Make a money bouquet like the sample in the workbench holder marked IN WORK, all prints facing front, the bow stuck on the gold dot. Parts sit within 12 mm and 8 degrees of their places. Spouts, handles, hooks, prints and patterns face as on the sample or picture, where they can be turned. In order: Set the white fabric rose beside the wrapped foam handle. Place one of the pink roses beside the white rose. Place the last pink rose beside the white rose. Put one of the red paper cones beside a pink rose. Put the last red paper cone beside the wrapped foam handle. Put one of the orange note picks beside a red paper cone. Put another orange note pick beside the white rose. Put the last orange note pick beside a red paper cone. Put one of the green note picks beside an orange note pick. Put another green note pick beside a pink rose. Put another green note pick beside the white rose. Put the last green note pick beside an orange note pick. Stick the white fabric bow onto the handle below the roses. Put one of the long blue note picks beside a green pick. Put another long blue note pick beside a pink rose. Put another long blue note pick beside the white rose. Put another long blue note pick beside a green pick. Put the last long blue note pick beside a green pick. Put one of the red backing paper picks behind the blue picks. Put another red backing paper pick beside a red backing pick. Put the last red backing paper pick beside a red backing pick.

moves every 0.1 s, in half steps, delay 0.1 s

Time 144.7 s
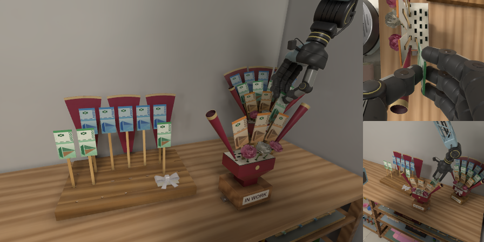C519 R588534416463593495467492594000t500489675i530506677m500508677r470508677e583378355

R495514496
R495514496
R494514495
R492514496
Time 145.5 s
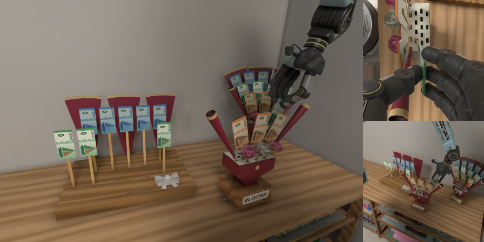C519 R586537415463593495467492594000t500489675i530506677m500508677r470508677e583380357

hold
R499502498t500510496i500496499m500491497r500497499
R500500500t500504499i500499500m500497499r500499500
Rt500499500i500500499m500501500r500501500
R500502500i500500499
Ri500501500
R500498500i500499500
R503490500t500499500i500501500m500501500r500501500
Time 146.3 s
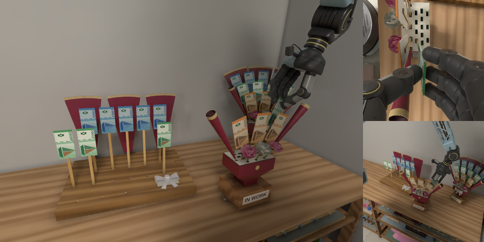C519 R586538415463593495467492594000t500487675i530507677m500510678r470509677e583380357

R507478503t500495500i500506500m500505500r500505500
R510456503t500490500i500513500m500510500r500510500
R502438503500500497500i500511501m500508500e481462477
R465444503503500493500t500496501r500505501e454456474
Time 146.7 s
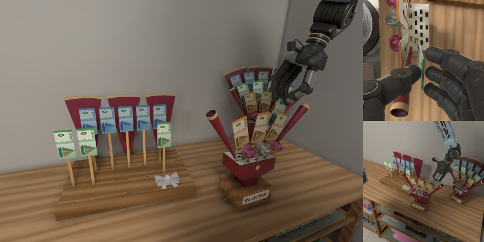C519 R588532415463593495467492594009t500483675i530513677m500514678r470514677e583377355

R420462501503502490500r500502501e433458475
R394486500505502489500e422468480
R391504499505502489500
R396516499505502489500
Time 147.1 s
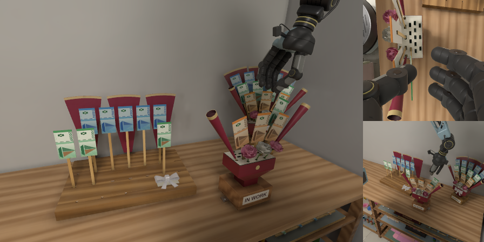C519 R574524416468595498468491594018t500478676i530519678m500519678r470519678e570368349

R396520499505502489500
R394522500503502490500
R393526498503500490500
R396528499505500489500
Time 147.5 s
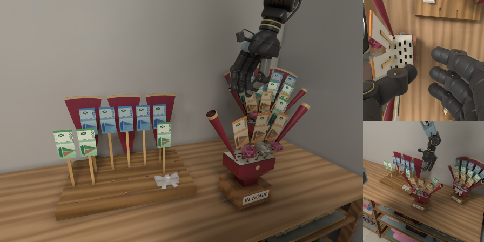C519 R551528415476597501469491595018t500478676i530519678m500519678r470520678e554367348

R397530500506502491500e411518492
R397530500504502492500
R396530499503502490500
R398532499505502489500
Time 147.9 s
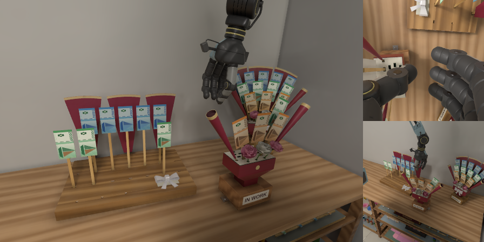C519 R528535415482598504469491595018t500479676i530519678m500519678r470520678e535372347

R397532497506502491500
R397532497506502491500
R401534499506500491500
R410534501504500492500
